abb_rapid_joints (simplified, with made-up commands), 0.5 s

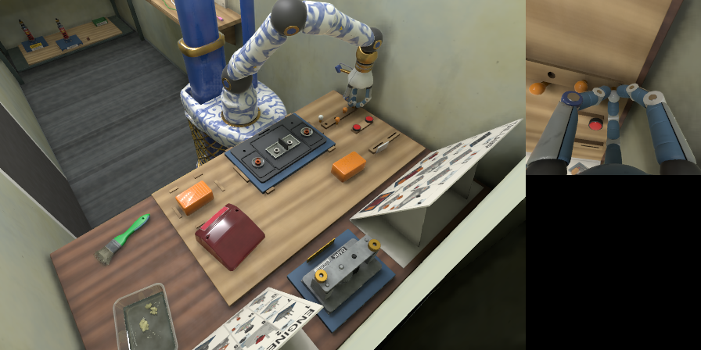R joints -7 34 57 104 -33 61 3, 346 340 807, 0 0 -100, 27 96 0, 13, tips 0 -13 146, 13 7 146, -14 8 146. Torso joints 364. Base. Camera 878 -520 1574, -49 37 -79, 63 78 -2
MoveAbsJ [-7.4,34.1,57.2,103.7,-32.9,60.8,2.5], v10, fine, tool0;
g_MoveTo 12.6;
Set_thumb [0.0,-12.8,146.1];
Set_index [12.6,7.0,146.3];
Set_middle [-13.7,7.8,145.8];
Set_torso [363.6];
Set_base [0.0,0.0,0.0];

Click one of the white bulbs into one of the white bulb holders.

MoveAbsJ [7.8,21.6,62.9,109.9,-21.7,61.9,-2.4], v200, fine, tool0;
g_MoveTo 0.0;
Set_thumb [0.0,-5.7,142.6];
Set_index [2.6,0.8,140.7];
Set_middle [-4.0,2.4,140.8];
Set_base [0.0,0.1,0.0];
